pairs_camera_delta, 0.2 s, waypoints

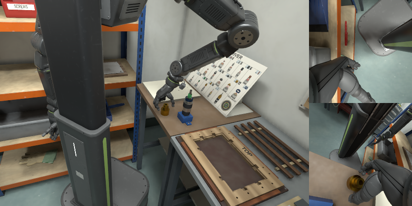R 54 17 950, 20 81 55, -98 20 7, 60, tips 12 3 105, 20 76 105, 6 76 106, -8 34 56, -18 33 50. L -547 176 1008, -41 86 -31, -4 -36 -93, 81, tips 13 10 103, 18 -89 104, 3 -90 105, -11 -90 102, -24 -88 86. Base. Camera 1375, 9 -83 -55

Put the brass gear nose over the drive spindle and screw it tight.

R: position x=-1 y=+14 z=+11 rotation rx=+0.4 ry=-0.1 rz=+0.1 grip=+1 thumb thumb_x=+0 thumb_y=+0 thumb_z=+0 middle middle_x=+0 middle_y=-1 middle_z=+0 ring ring_x=+0 ring_y=-1 ring_z=-1 little little_x=+0 little_y=+0 little_z=+0 | L: position x=+0 y=+0 z=+0 thumb thumb_x=+0 thumb_y=+0 thumb_z=+0 index index_x=+0 index_y=+0 index_z=+0 middle middle_x=+0 middle_y=+0 middle_z=+0 little little_x=+0 little_y=+0 little_z=+0 | base forward=+0 left=+0 turn_left=+0.0
